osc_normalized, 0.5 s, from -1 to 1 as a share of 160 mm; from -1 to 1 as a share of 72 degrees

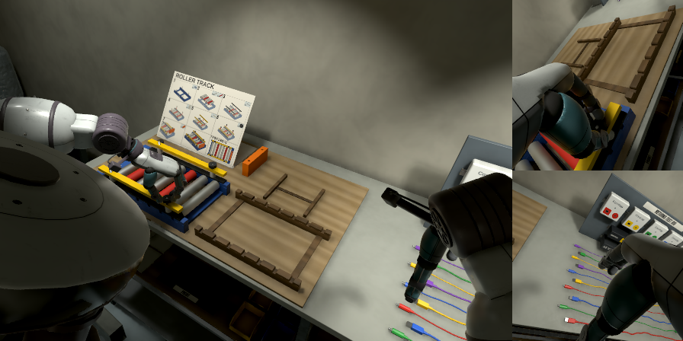R 635 -257 320, 0 0 -100, 100 0 0, 119, tips 21 -14 152, 30 130 154, 6 130 155. L 491 421 127, -1 0 -100, -91 42 1, 19, tips 23 -39 152, 29 -78 153, 6 -78 153. Base. Camera 128 -288 795, 59 55 -59, 72 -70 6

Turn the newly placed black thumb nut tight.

[0.000, 0.000, 0.000, 0.000, 0.000, 0.000, -1.00, 0.000, 0.000, 0.000, 0.000, 0.000, 0.000, 0.000, 0.000, 0.000, -0.009, 0.009, -0.004, 0.001, 0.002, -0.521, 0.94, 0.000, 0.000, 0.000, 0.000, 0.000, 0.000, 0.000, 0.000, 0.000, 0.000, 0.000, 0.000]
